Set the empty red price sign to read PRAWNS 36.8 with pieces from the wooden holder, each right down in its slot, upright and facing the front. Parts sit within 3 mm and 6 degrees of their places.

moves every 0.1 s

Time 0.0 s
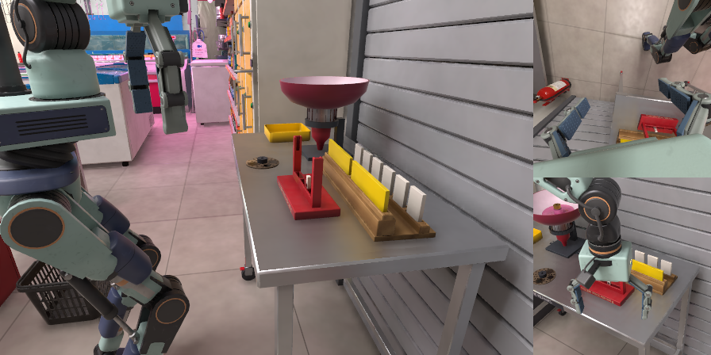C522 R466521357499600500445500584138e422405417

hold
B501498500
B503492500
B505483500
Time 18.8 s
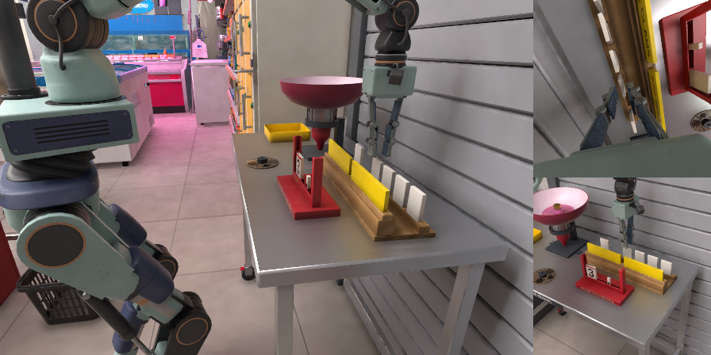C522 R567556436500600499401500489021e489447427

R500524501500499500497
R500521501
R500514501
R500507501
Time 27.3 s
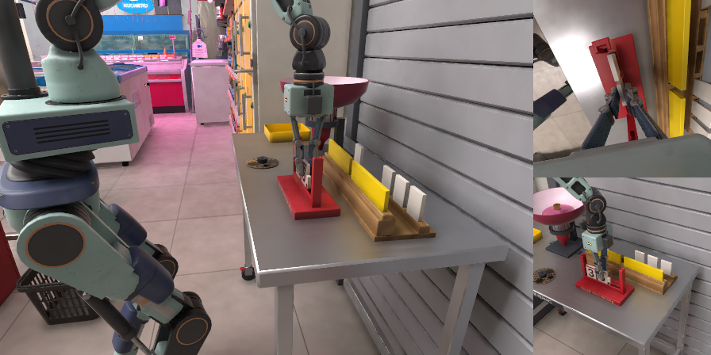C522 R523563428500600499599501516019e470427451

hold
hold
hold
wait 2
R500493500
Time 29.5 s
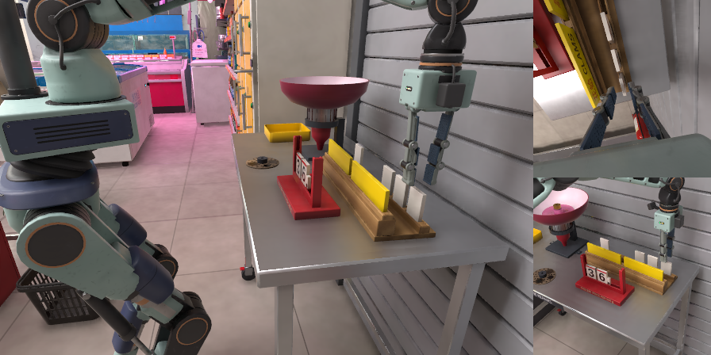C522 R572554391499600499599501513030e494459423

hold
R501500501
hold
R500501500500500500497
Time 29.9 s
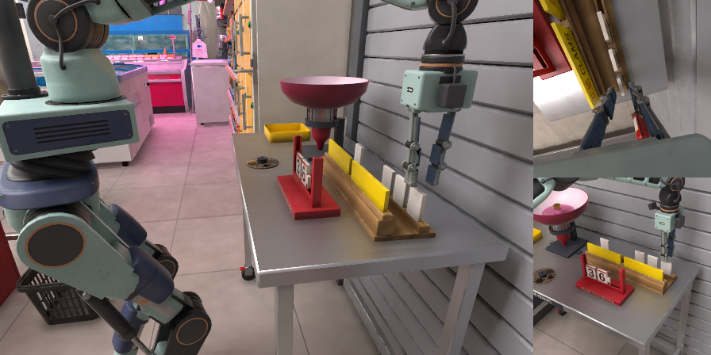C522 R573554391500600499599500512030e494459423

R500504500
R500510500500500500491
R500518500
R500522500500500500497
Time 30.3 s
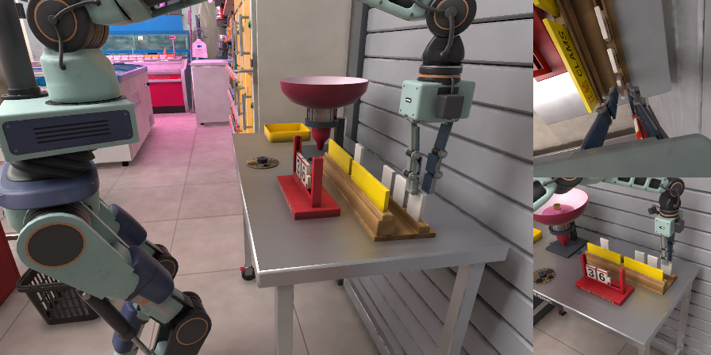C522 R573560391500600499599500512019e495461422

R500519500
R499513500
R500506499
R500502500
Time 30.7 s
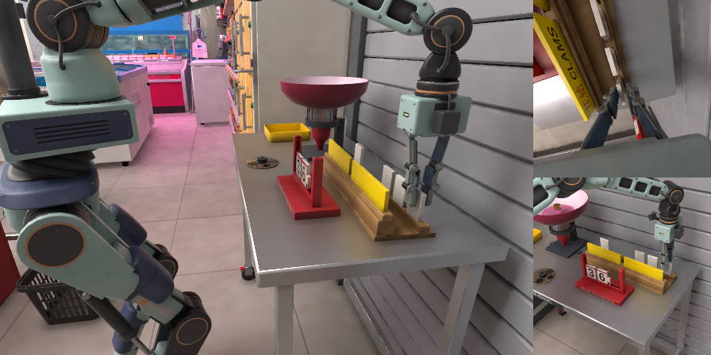C522 R573565391500600499599500512018e496465422

R500500500
R500500500501500500482
hold
hold
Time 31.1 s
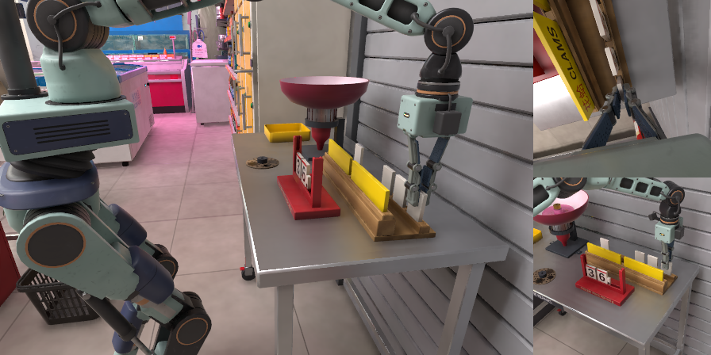C522 R573565391500600500599500512008e496465421

hold
hold
hold
hold
hold
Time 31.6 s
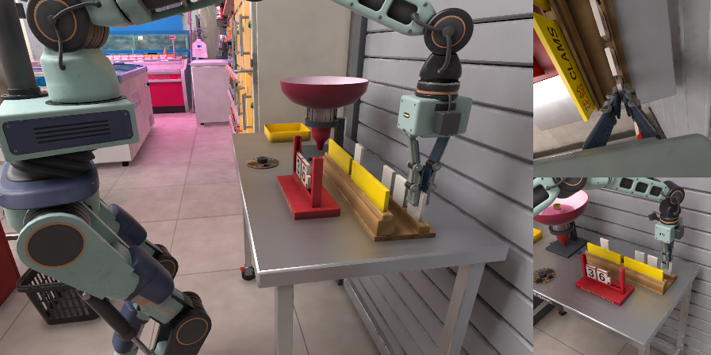C522 R573565391500600500599500512007e496465421

R500492500
R500485500499499500500
R500478500499495500500
R500476501500491500500
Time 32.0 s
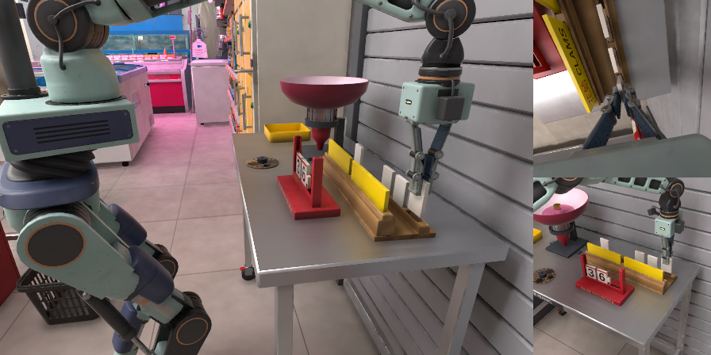C522 R573558391500600499599500517007e495461422

R499479500501487501500
R499485500500483500500
R499487501500481500500e497492502
R498487502500481500500
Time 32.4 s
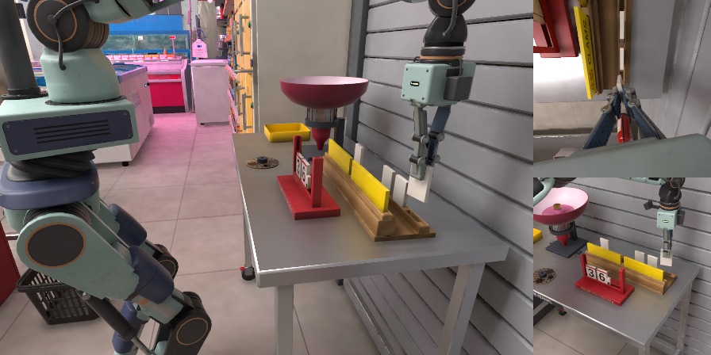C522 R572551392500600499591500541007e494457422

R498488501500481500500
R497488500500481500500
R497488502500481500500
R496489503500482500500
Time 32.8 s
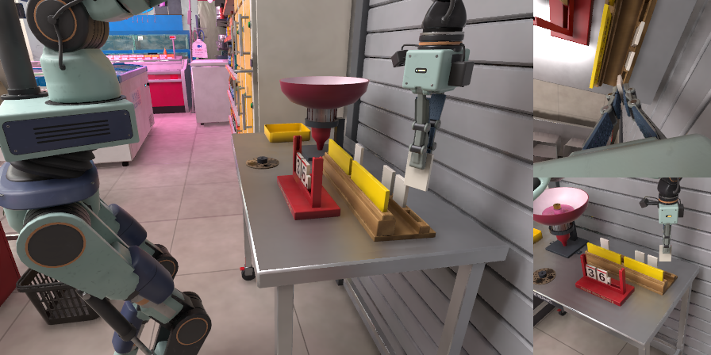C522 R571546392500600499576500565007e492452422

R494490504500482500500
R492492505500481501500
R491493505500481501500
R490494505500481500500
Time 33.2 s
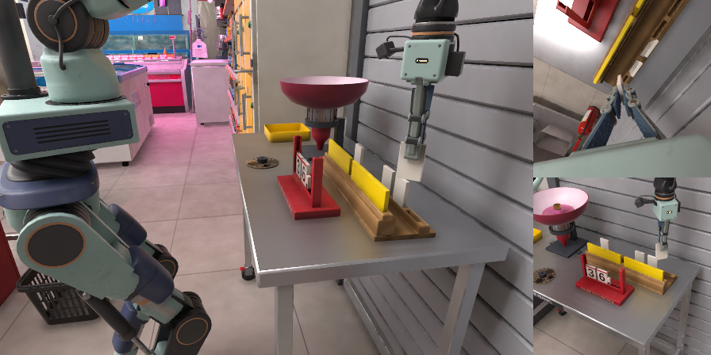C522 R568542394500600500554500584007e489447422

R490494506500481500500
R490495506500482500500
R490496506500482500500
R490496506500481500500
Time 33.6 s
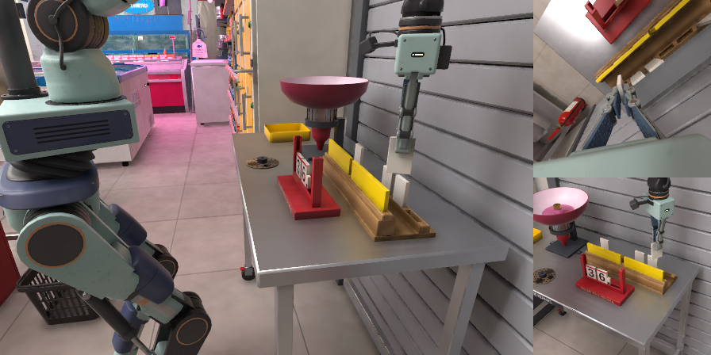C522 R563540397500600500529500596007e486440424

R490496506500481501500
R490497506500482501500
R489497506500481500500
R489498506501481500500
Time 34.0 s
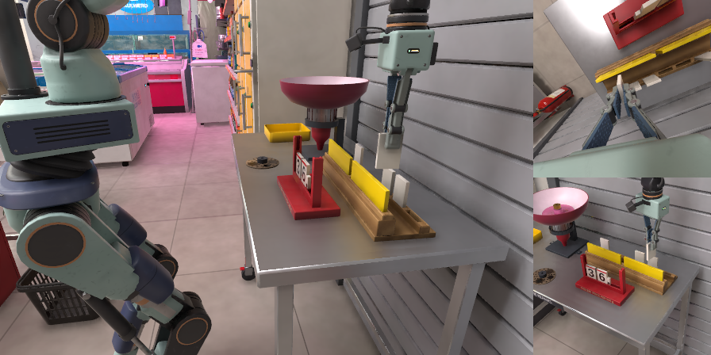C522 R559539400500600500500500600007e482435424

R489498506500481500500
R489499506500481500500
R489499506500481500500
R489499505500482501500
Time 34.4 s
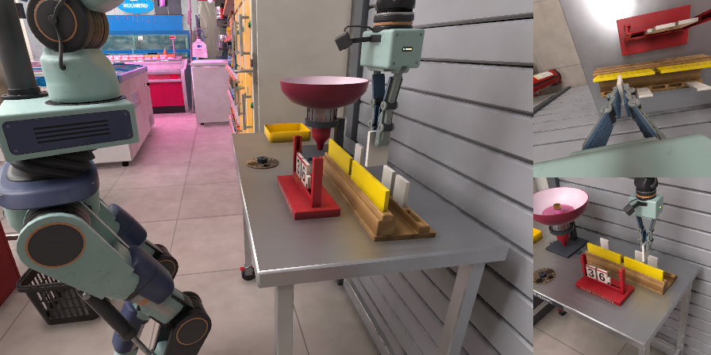C522 R554539403500600500472500596007e479430423

R489500505500482501500
R489500506500481500500
R489501505500481500500
R489501506500482500500
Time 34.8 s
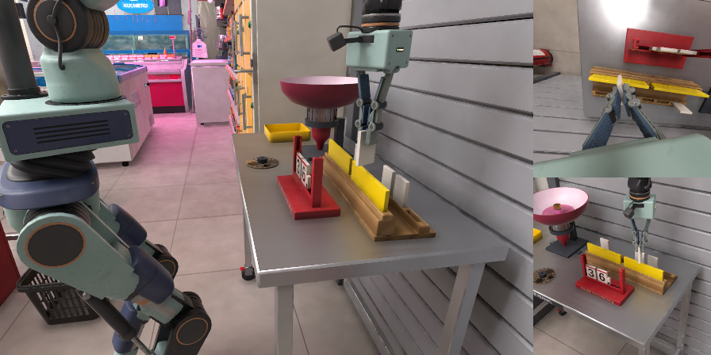C522 R549539405500600500446500584007e476426423

R489501506500482500500
R489502506500481500500
R489502505500481500500
R489502505500481501500
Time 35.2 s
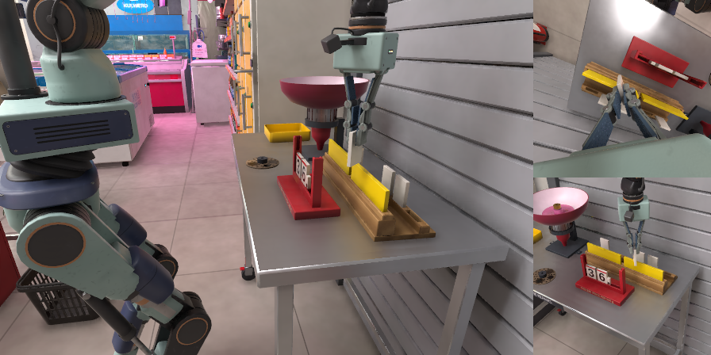C522 R545540408500600500424500565007e472423422

R489502505500481500500
R489503505500482500500
R489503505500482500500
R489503505500481500500e495495500
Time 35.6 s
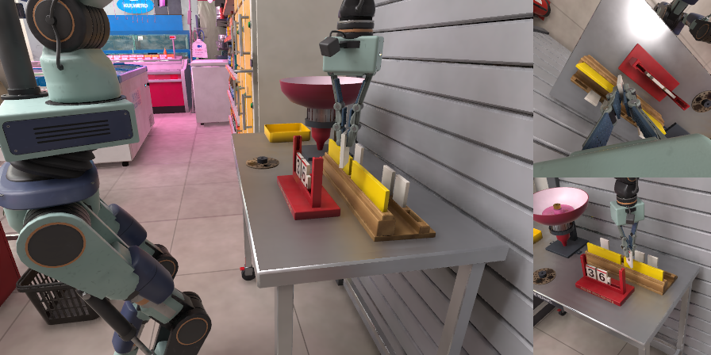C522 R540541410500600500409500541007e470421420

R489503505500481500500e495496500
R489503505500482501500
R489503504500481501500
R490503505500481500500
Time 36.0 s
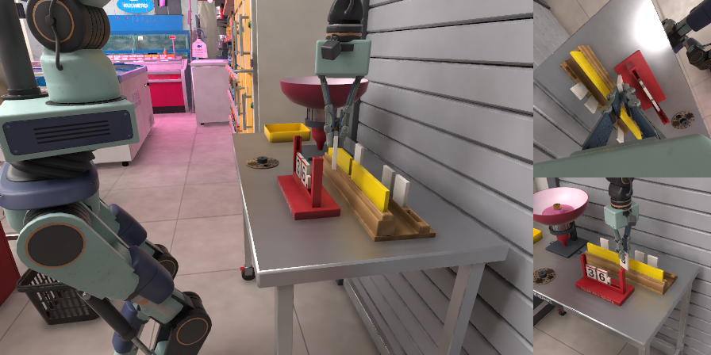C522 R535542412499600500401499514007e467419420

R489504505500481500500
R489504505500482500500
R490504504500484500500
R491503504500486500500
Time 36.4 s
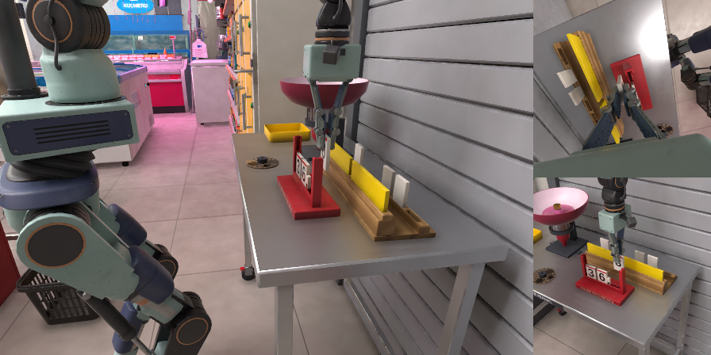C522 R531544415499600499401499488007e465417419

R495502503500492500500
R498501501
hold
hold
R497503499
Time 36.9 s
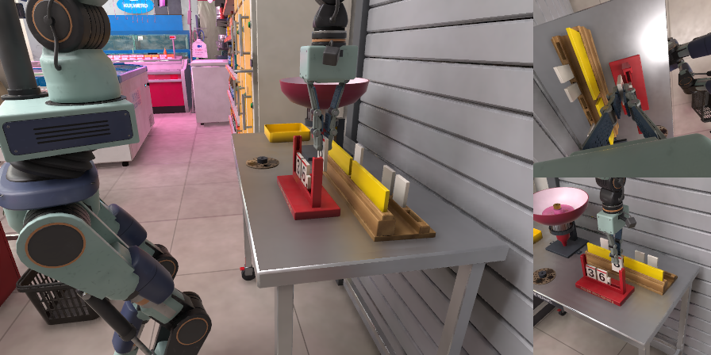C522 R530545415499600499401499483007e465416418

R493506498
R489510497500501500500
R487513496
R492516497
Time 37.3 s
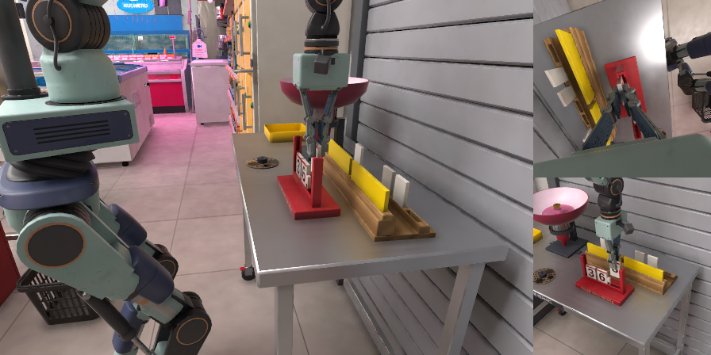C522 R526549414499600499401499484007e464416418

R497519499
R499520500
R500517500
R500514500
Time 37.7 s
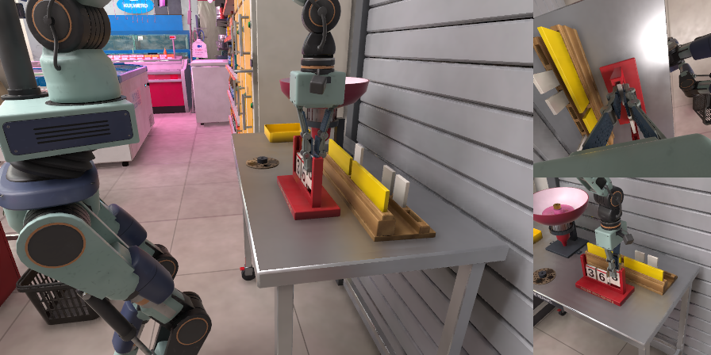C522 R525557414499600499401499484007e469420417

R500511500
R500510500
R500509500
R500509500
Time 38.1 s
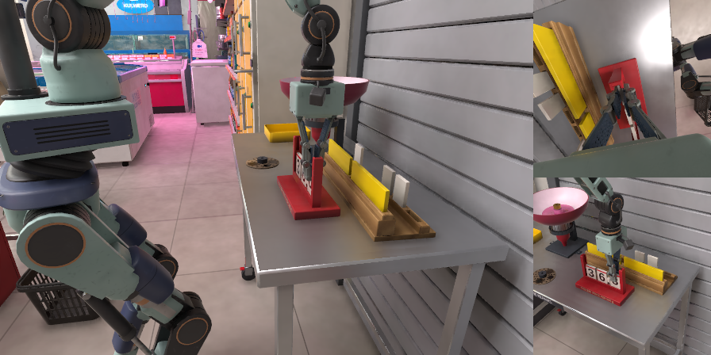C522 R525561414499600499401499484007e471422417

R500508500
hold
hold
R500500500
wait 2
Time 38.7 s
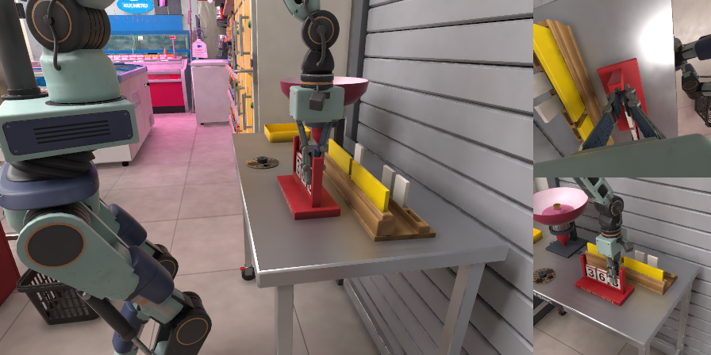C522 R525563414499600499401499484007e472423417

hold
R500500500500500500523
hold
hold
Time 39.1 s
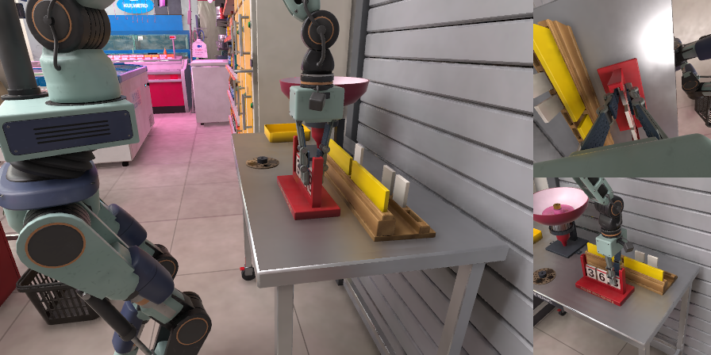C522 R525563414499600499401499484024e472423417

hold
hold
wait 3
R500495500
R500489500
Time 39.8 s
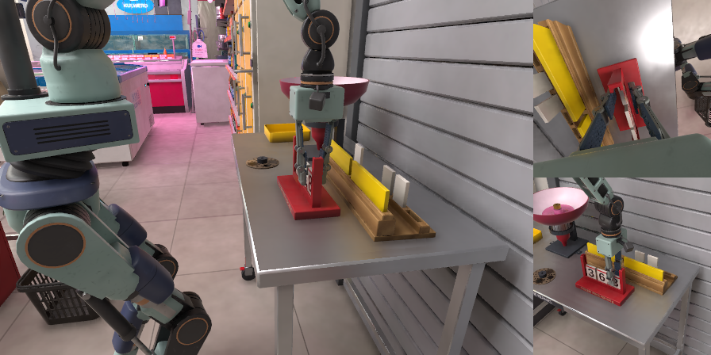C522 R525562414499600499401499484030e472423417

R501480502
R502475507
R507476519
R512481530
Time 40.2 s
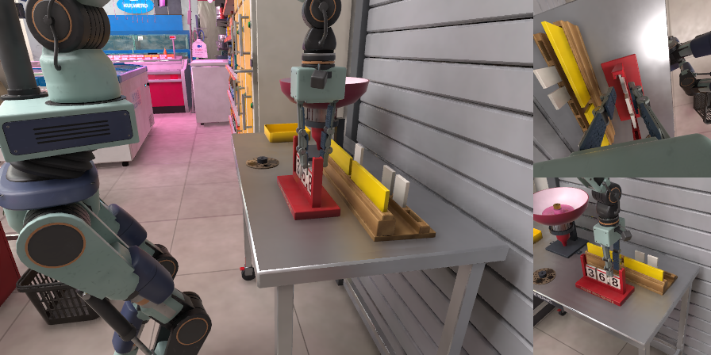C522 R526553417500600499401500484030e467418419

R519488537500501501500
R524493541
R527499542500502500500
R526502541
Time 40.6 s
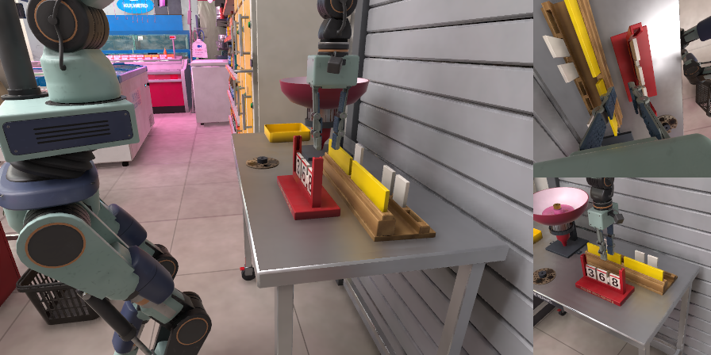C522 R537549434499600499401499486030e471422427

R524504538501502499500
R521504534501502499500
R514504524
R508503516
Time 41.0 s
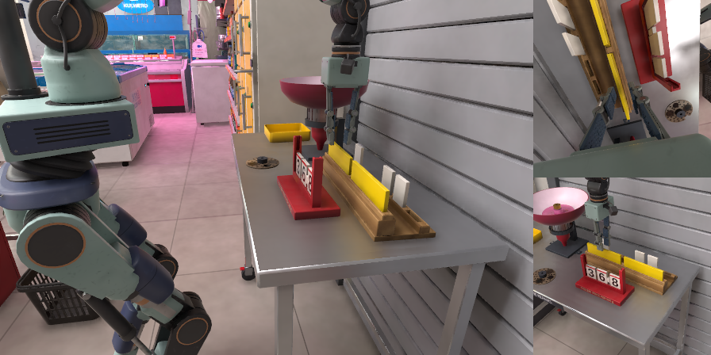C522 R546551448499600499401499488030e477429434

R504502507
R502500502
hold
hold
